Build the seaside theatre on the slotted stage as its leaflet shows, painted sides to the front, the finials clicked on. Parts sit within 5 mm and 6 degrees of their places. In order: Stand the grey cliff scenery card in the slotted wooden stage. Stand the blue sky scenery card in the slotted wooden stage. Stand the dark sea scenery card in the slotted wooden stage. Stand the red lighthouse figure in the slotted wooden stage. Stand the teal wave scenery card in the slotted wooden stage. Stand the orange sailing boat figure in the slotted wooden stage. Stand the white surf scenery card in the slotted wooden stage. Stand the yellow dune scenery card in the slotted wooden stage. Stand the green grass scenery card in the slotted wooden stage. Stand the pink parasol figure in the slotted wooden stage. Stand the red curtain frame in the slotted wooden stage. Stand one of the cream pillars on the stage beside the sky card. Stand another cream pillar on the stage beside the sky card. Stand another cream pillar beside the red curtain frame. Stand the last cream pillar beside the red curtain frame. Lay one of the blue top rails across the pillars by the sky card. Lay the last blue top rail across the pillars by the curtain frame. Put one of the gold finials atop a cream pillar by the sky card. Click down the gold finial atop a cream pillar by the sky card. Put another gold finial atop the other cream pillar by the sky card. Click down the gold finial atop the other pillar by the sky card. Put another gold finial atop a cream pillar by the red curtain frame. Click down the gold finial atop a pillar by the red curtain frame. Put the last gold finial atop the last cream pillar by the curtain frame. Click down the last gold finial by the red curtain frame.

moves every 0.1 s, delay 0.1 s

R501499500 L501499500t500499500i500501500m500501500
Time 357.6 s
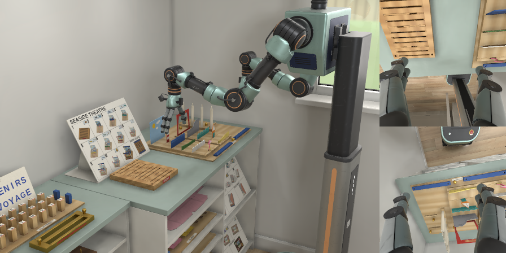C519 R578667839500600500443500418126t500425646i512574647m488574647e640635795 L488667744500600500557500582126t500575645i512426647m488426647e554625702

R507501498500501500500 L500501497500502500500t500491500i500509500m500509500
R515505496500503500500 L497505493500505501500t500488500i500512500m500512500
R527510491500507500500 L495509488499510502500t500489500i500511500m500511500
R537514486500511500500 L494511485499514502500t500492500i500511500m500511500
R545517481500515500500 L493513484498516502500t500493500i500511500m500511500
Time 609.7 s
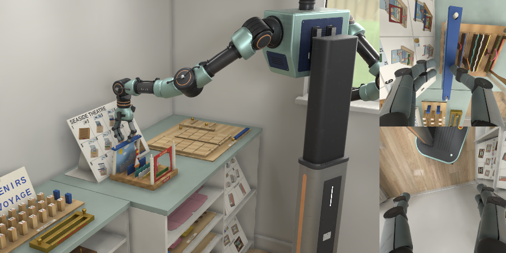C519 R668703769500600500421500561126t500425646i512574647m488574647e709607713 L432679735498600502588503452027t500524646i512480647m488480647e503607699

L504482500500499500500t500500501
L511485501500495500500t500497500
L523492505500492500500t500496499
L536500511500489500500
L544505517500487500500
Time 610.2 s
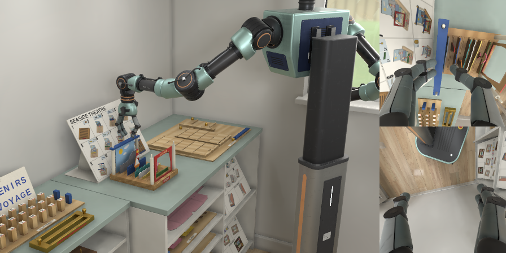C519 R668703769500600500421500561126t500425646i512574647m488574647e709607713 L440675737498600502592503461025t500522646i512480647m488480647e506611690

L544510523500486499500
L540513527501486499500
L534515529501488500500
L528514525500491500500
L520510519500494499500
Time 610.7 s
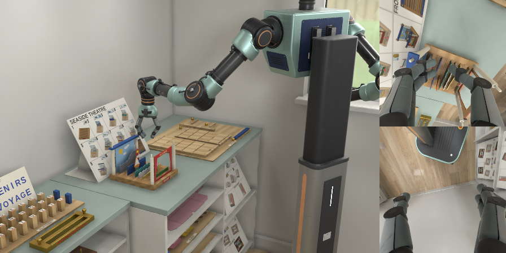C519 R668703769500600500421500561126t500425646i512574647m488574647e709607713 L460682750497600502598503483024t500521645i512480647m488480647e516621692

L512505512
L506502505500499500500
hold
hold
hold
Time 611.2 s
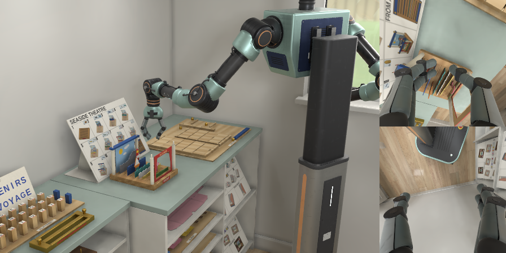C519 R668703769500600500421500561126t500425646i512574647m488574647e709607713 L463683753498600501599502486024t500521645i512480647m488480647e518622694

hold
B500500497
B500499489
B500498477
B501496463
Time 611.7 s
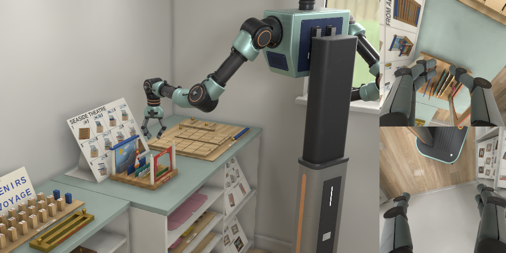C519 R670703768500600500422500563126t500425646i512574647m488574647e710607710 L464683758498600502598502482024t500521645i512480647m488480647e518622698

B501495451
B501494441
B501493433
B501493426
B501492423
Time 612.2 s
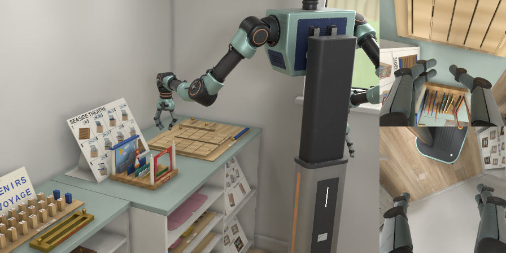C519 R683703760500600500438500579126t500425646i512574647m488574647e709607694 L480683795498600502592502461024t500521645i512480647m488480647e519622724

B501492422
L501499499 B501492421
B501493422
B501493429
B501493435
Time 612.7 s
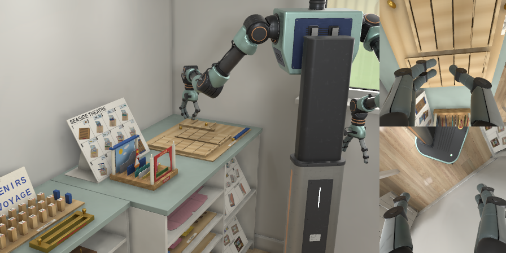C519 R696703745500600500462500593126t500425646i512574647m488574647e704607675 L511683835499600502578502437024t500521645i512480647m488480647e529622756

B500494445
B500496454
B500497467
B501498479
B500499491
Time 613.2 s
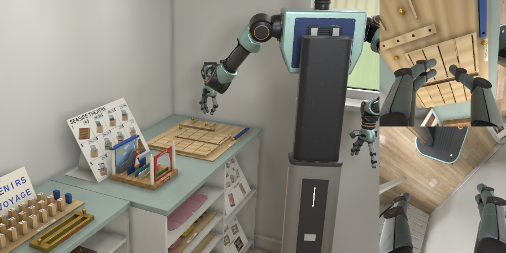C519 R702703735500600500477500597126t500425646i512574647m488574647e698607665 L533683852499600502568502426024t500521645i512480647m488480647e538622772

hold
hold
hold
hold
hold
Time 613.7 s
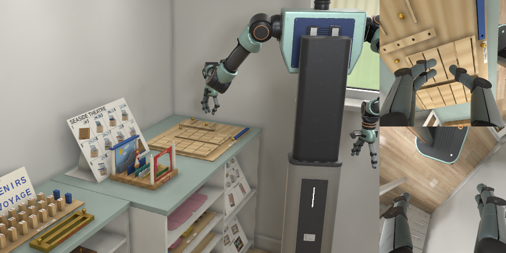C519 R702703735500600500477500597126t500425646i512574647m488574647e698607665 L533683852499600502567502426024t500521645i512480647m488480647e538622772

L502500500t500499500i500501500m500501500
L510503501500498500500t500498500i500502500m500502500
L521508503500496500500t500494498i500505499m500505499
L536514505500493500500t500498499i500502499m500502499
L547519507499491500500t500500501i500500501m500499500
L554521508499488500500t500502501i500499501m500498501
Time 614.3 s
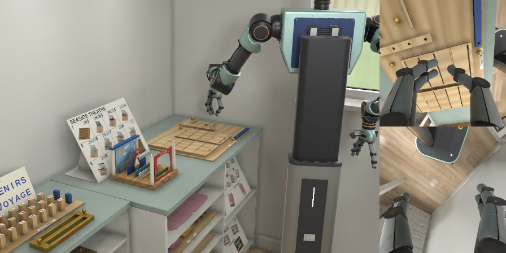C519 R702703735500600500477500597126t500425646i512574647m488574647e698607665 L543688854499600502573502431017t500517644i512483646m488484646e549627774

L555522508500487500500
L554523508500486500500
L551522508500488500500
L543517506500491500500
L532513504500494500500
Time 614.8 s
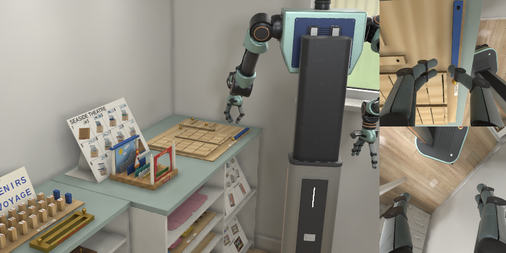C519 R702703735500600500477500597126t500425646i512574647m488574647e698607665 L570700859499600500586501449021t500519645i512482647m488481647e570630780

L518507502
L507503500500499499500
hold
hold
hold
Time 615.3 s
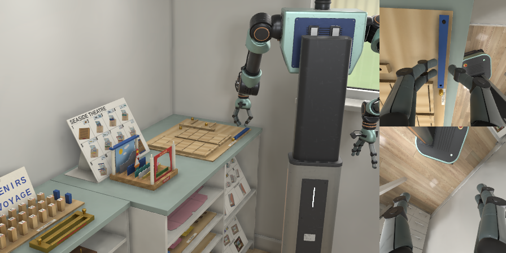C519 R702703735500600500477500597126t500425646i512574647m488574647e698607665 L577703860500600500588500453021t500519645i512482647m488481647e574629782

hold
L499505499
L499512499
L498519498
L499521499
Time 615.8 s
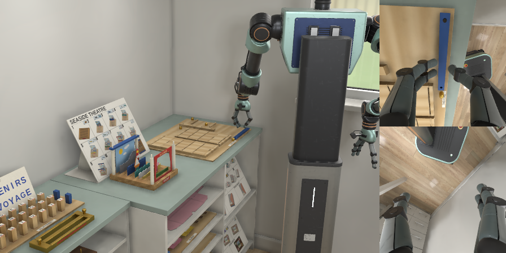C519 R702703735500600500477500597126t500425646i512574647m488574647e698607665 L577708860500600500588500453021t500519645i512482647m488481647e574629783

L499519498
L500513499
L500506499
hold
L500499499
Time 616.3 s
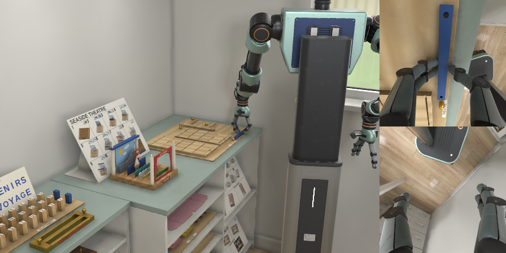C519 R702703735500600500477500597126t500425646i512574647m488574647e698607665 L577714859500600500588500453021t500519645i512482647m488481647e574628785

hold
Lt500496500i500505500m500505500
Lt500495500i500506500m500506500
Li500506500m500506500
Lt500499499i500502499m500502499
Lt500495498i500505498m500504498
Lt500494498m500504498
Lt500494498
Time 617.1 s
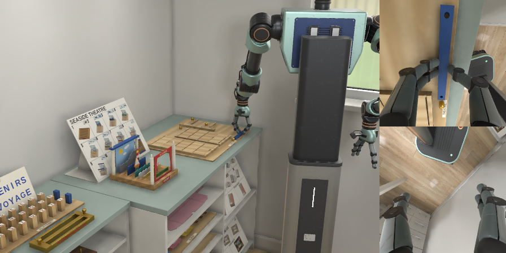C519 R702703735500600500477500597126t500425646i512574647m488574647e698607665 L577714860500600500588500453013t500516645i512486647m488486647e574628785

Lm500504499
Li500504499
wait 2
Lt500498500i500503499m500503499
Li500504499
L500497499t500496499m500504499
L500492498i500504498
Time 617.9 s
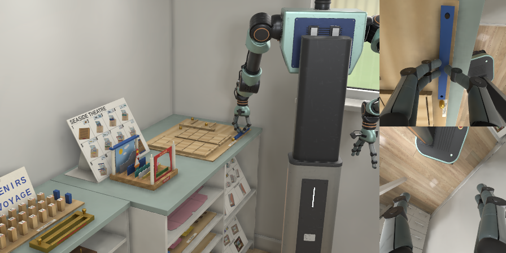C519 R702703735500600500477500597126t500425646i512574647m488574647e698607665 L576713860500600500588500453004t500511644i512490646m488490645e574628785

L500487499t500495498i500504498m500504499
L500483500t500494497i500505498m500505498
L496476500499504501500t500493497
L490469500499508502500t500492496i500506497m500506497
L481464501498513502500i500507497
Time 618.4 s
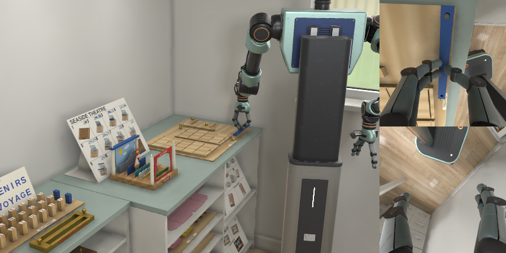C519 R702703735500600500477500597126t500425646i512574647m488574647e698607665 L575705860499600500586501449004t500511644i512490646m488490646e572629782

L473462502497516501500
L469460503497517501500
L470461502497517502500
L473463501497515502500
L476466501498513501500
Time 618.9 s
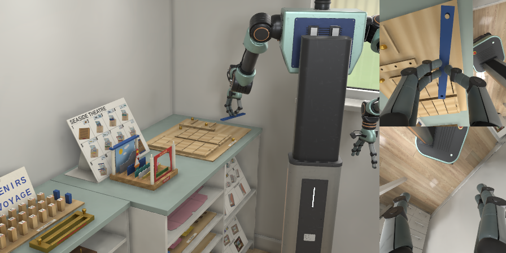C519 R702703735500600500477500597126t500425646i512574647m488574647e698607665 L561685861495600496568500427004t500511644i512490645m488490645e562626784

L482474501498509500500
L488482501499505500500
L494490500
hold
L500499499499500501500
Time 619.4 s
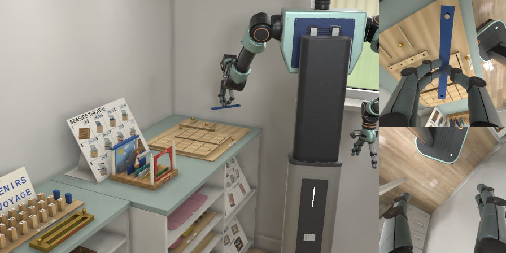C519 R702703735500600500477500597126t500425646i512574647m488574647e698607665 L554675862495600495560499420004t500511644i512490645m488490645e558624785

hold
hold
hold
B500500505
B499500515
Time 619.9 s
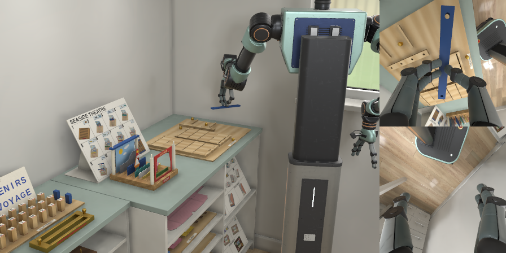C519 R702703735500600500476500597126t500425646i512574647m488574647e698607665 L554675861494600494560499420004t500511644i512490645m488490645e558624785

B498500527
B497500538
B497501547
B496501556
B495500564
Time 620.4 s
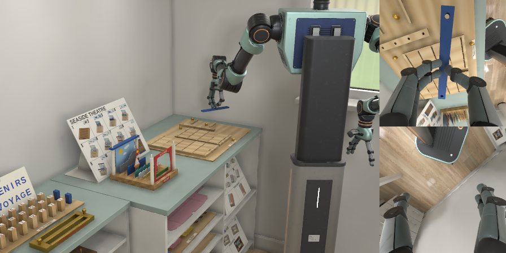C519 R698703743500600500463500593126t500425646i512574647m488574647e705607673 L534675846495600493571499429004t500511644i512490645m488490645e549624772

L500499499501500500500 B495500571
B495500577
B495501580
B494501582
B494501583
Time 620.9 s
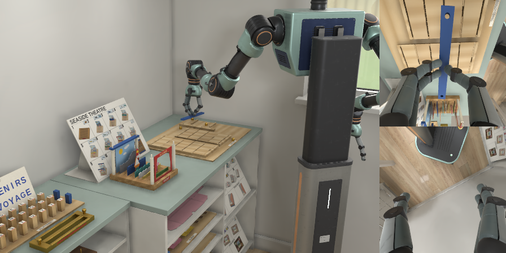C519 R689703757500600500439500579126t500425646i512574647m488574647e715607691 L502675811497600493588499452004t500511644i512490645m488490645e537624743

B494500582
B495500578
B495500576
B495500568
B496500562
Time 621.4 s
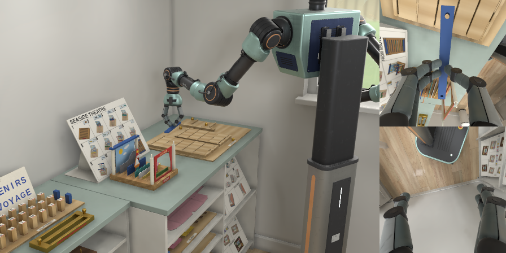C519 R676703767500600500419500559126t500425646i512574647m488574647e719607712 L482675767499600492597499478004t500511644i512490645m488490645e534624712

B496500554
B497501545
B498501534
B499500523
B499500513
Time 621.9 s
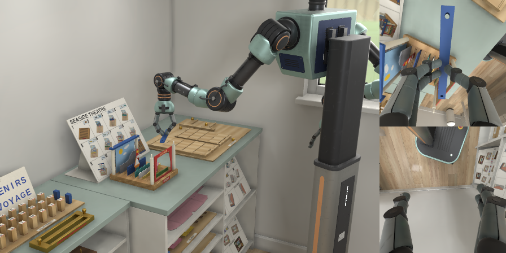C519 R668703771500600500411500546126t500425646i512574647m488574647e719607723 L476675742500600492600499493004t500511644i512490645m488490645e536624695

hold
hold
hold
hold
L501497492501502500500
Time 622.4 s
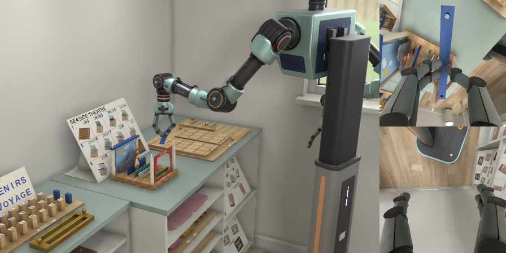C519 R667703771500600500411500545126t500425646i512574647m488574647e719607723 L475675741500600492600499493004t500511644i512490645m488490645e536624694

L501495483501505500500
L501494473502509500500
L502493469504513499500
L502492466504515499500
L501492466503516499500
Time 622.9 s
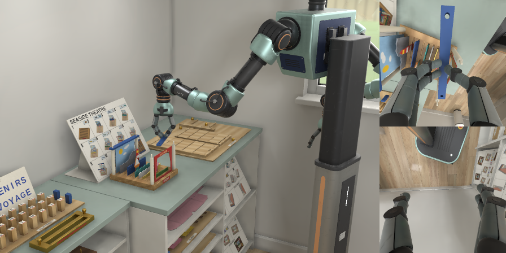C519 R668703771500600500411500545126t500425646i512574647m488574647e719607723 L476673728500600497597500476004t500511644i512490645m488490645e535624678

L501494466502516500500
L501495466502515500500
L502499470501512500500
L501501475501509500500
L501502486
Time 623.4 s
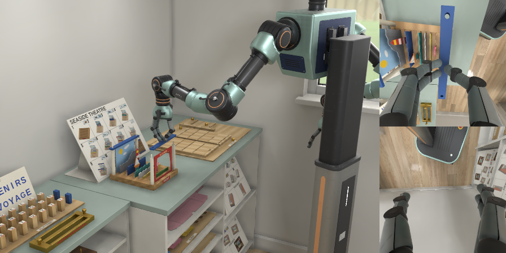C519 R667703771500600500411500545126t500425646i512574647m488574647e719607723 L476672712499600500588501453004t500511644i512490645m488490645e533618657

L501501494500502499500
L501500499
L500499500500500500500
hold
hold
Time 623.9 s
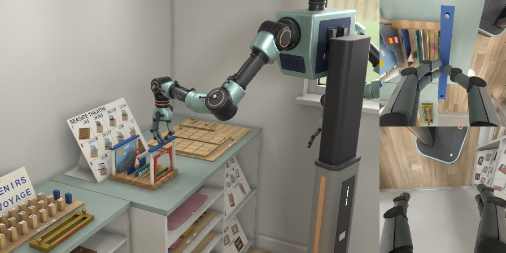C519 R667703771500600500411500545126t500425646i512574647m488574647e719607723 L476672711500600500588500452004t500511644i512490645m488490645e533617655

hold
hold
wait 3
L501500500500500501500
L501502501500500502500
L501504501
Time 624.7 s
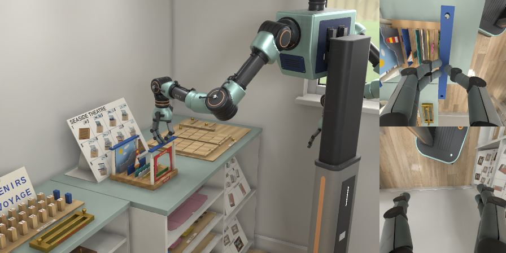C519 R667703771500600500411500545126t500425646i512574647m488574647e719607723 L476672710499600500588501452004t500511644i512490645m488490645e534617655

L501505501501500501500
L501505500
L501505500
L501505500
L501505500
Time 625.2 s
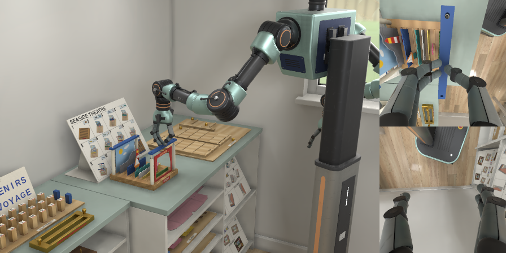C519 R667703771500600500411500545126t500425646i512574647m488574647e719607723 L476676711498600501588502452004t500511644i512490645m488490645e535618655

L501505500
L501505500
L501505500
L501505500
L501505500
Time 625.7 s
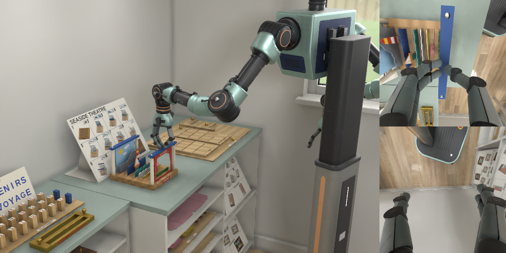C519 R667703771500600500411500545126t500425646i512574647m488574647e719607723 L476679710498600501588503452004t500511644i512490645m488490645e536620656

hold
L501499500
hold
hold
hold
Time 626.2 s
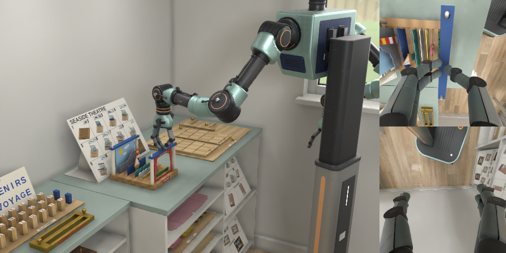C519 R667703771500600500411500545126t500425646i512574647m488574647e719607723 L476680710498600501588503452004t500511644i512490645m488490645e536620657

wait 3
Lt500495497i500504498m500504498
Lt500502500i500497500m500497500
Lt500509501i500491501m500491501
Lt500510502i500490501m500490501
Li500492501m500492501
Lt500506502
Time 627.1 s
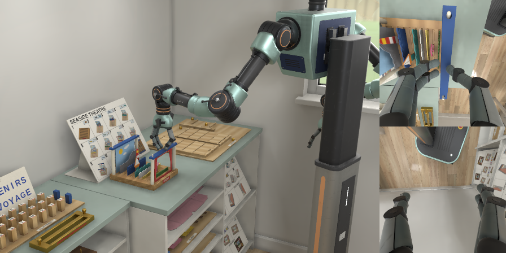C519 R668703771500600500411500545126t500425646i512574647m488574647e719607723 L476679710498600501588503452019t500519645i512483646m488483646e536620657

L500499500t500504501
hold
L501492500
L501483500
L498478498500497500500t500499500
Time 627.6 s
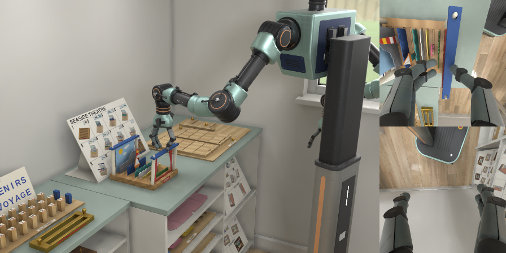C519 R667703771500600500411500545126t500425646i512574647m488574647e719607723 L476677711497600501588503452026t500523646i512480646m488480646e535618655

L495477495500492499500t500498500
L491477491500487498500
L487477487500484498500
L485478485499483498500
L484477484499484498500
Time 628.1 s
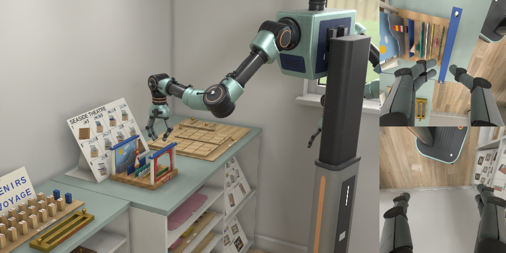C519 R667703771500600500411500545126t500425646i512574647m488574647e719607723 L471666706500600500595500470024t500521646i512480646m488480646e529611652

L485477486500485499500
L487478487499486499500
L490482489499489499500
L492485491499493499500
L496491495500496500500
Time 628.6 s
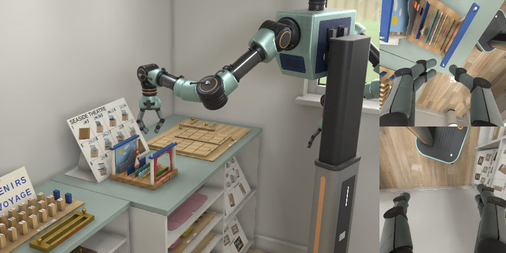C519 R667703771500600500411500545126t500425646i512574647m488574647e719607723 L464656699502600499600498494024t500521646i512480646m488480646e523603649

hold
L501499499
hold
hold
hold
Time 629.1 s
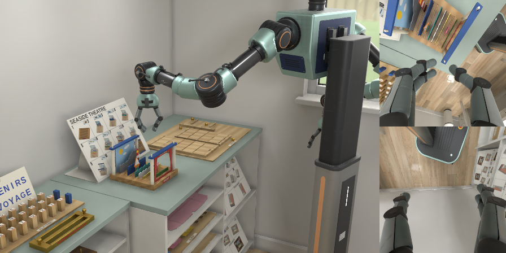C519 R667703771500600500411500545126t500425646i512574647m488574647e719607723 L463654698502600499600498496024t500521646i512480646m488480646e523602649

R501504500e500504500 L501503501e500505500
R501511500e500512500 L501511501e500512500
R501520500e500520500 L501519500e500520500
R501525501e499524500 L501524500e501524501
R501528500e498525501 L501526500e501525501
R501525500e498523500 L501524501e501524501
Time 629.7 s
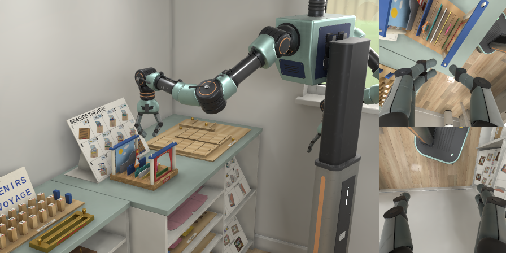C519 R668712771500600500411500545126t500425646i512574647m488574647e718617723 L463664698502600499600498496024t500521646i512480646m488480646e523612649

R501521500e500521500 L501521500e500521500
R501519500e501520500 L502518500e500520500
R501514500e502518500 L502513500e499518498
R501507500e502511500 L501506500e498511499
hold
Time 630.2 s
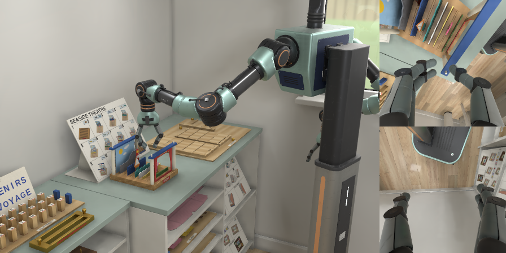C519 R667722771500600500411500545126t500425646i512574647m488574647e719627723 L463674698502600499600498496024t500521646i512480646m488480646e523622649

hold
hold
hold
hold
B502499495
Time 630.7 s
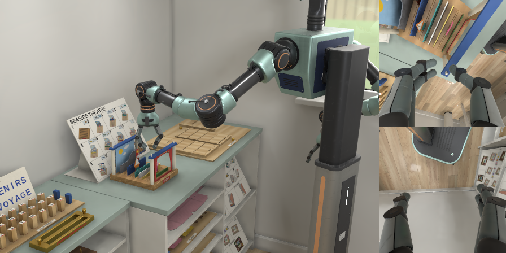C519 R667722771500600500411500545126t500425646i512574647m488574647e719627723 L463674698502600499600498496024t500521646i512480646m488480646e523622649

B505498485
B509497473
L501499503 B513496463
B516495453
B519493444
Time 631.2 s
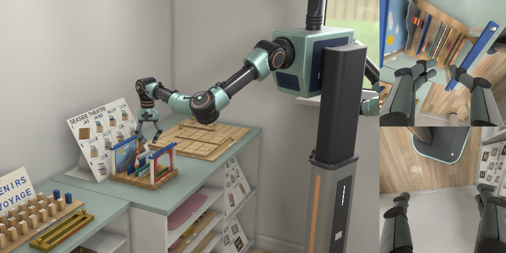C519 R672722772500600500416500554126t500425646i512574647m488574647e717627720 L461674721502600499599498486024t500521646i512480646m488480646e515622666

B522492435
B524491429
B525490424
B526489421
B527489418
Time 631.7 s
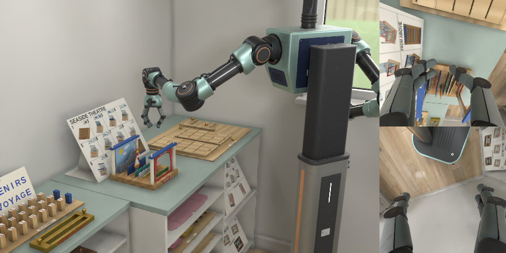C519 R682722774500600500433500574126t500425646i512574647m488574647e713627711 L465674779502600499592498461024t500521646i512480646m488480646e504622711

B528489416
B527489418
R501500500 B526489421
B525490425
B523491430
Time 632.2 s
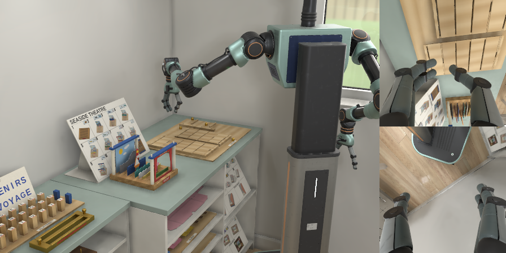C519 R694723773500600500457500590126t500425646i512574647m488574647e706627704 L488674840502600498577497436024t500521646i512480646m488480646e505622764

B520492438
B517494447
B515495454
B512496466
B508497477
